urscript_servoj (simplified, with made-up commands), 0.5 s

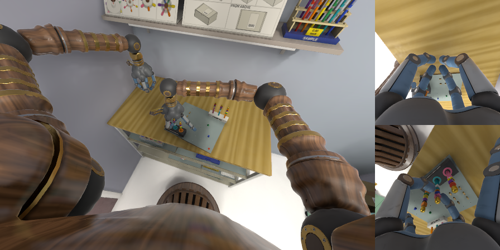R joints 4 77 -94 99 76 -88 109, 524 184 955, 0 0 -100, 97 -23 0, 21, tips 0 -20 163, 144 0 159, 0 20 163, -140 0 163. L joints 56 103 -111 92 103 -69 -127, 719 419 1027, 0 0 -100, 93 37 0, 19, tips 0 19 179, 20 0 179, 0 -20 179, -19 0 179. Torso joints 388. Base. Camera 107 17 1619, 53 10 -84, 19 -98 0
right: servoj([0.0775, 1.3480, -1.6435, 1.7350, 1.3292, -1.5326, 1.9026])
right: rq_move(228)
right: set_thumb([0.000, -0.020, 0.163])
right: set_index([0.144, 0.000, 0.159])
right: set_middle([0.000, 0.020, 0.163])
right: set_ring([-0.140, 0.000, 0.163])
left: servoj([0.9745, 1.7950, -1.9324, 1.6020, 1.7938, -1.2099, -2.2180])
left: rq_move(230)
left: set_thumb([0.000, 0.019, 0.179])
left: set_index([0.020, 0.000, 0.179])
left: set_middle([0.000, -0.020, 0.179])
left: set_ring([-0.019, 0.000, 0.179])
set_torso([0.388])
set_base([0.000, 0.000, 0.0000])

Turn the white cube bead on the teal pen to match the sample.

right: servoj([0.0777, 1.3645, -1.6269, 1.7445, 1.3499, -1.5498, 1.9085])
right: rq_move(241)
right: set_thumb([0.000, -0.015, 0.163])
right: set_index([0.147, 0.000, 0.157])
right: set_middle([0.000, 0.015, 0.163])
right: set_ring([-0.146, 0.000, 0.158])
left: rq_move(231)
set_base([0.000, 0.000, -0.0001])
